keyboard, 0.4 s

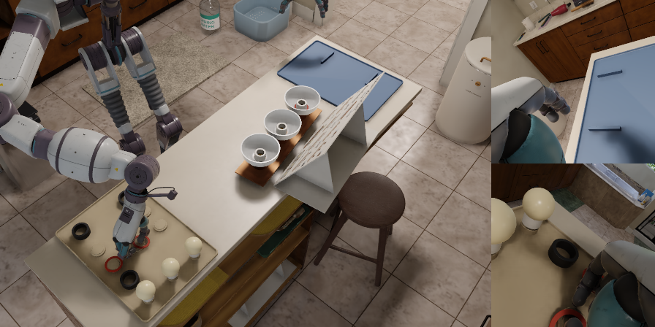R -327 1252 699, 0 100 1, -52 1 -85, 7, tips 24 38 133, 27 78 136, 8 54 93. L 224 1072 1639, 0 100 0, -99 0 14, 119, tips 22 22 148, 30 -138 149, 6 -138 150. Camera 1267, 0 78 63, 100 0 0

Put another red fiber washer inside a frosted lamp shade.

R> x7 thumb 0 7 0 index 0 -5 0
